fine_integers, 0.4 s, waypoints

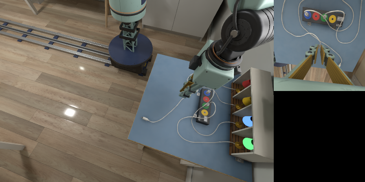R 542 -711 90, -12 0 -99, 1 -100 0, 11. Base. Camera 431 -1031 629, -15 43 -89, 95 32 0
54152,-71083,9010,31341,223,-1895,1109,0,0,0

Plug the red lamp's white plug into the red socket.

61229,-68322,10191,30853,97,6338,0,-9,-2,1
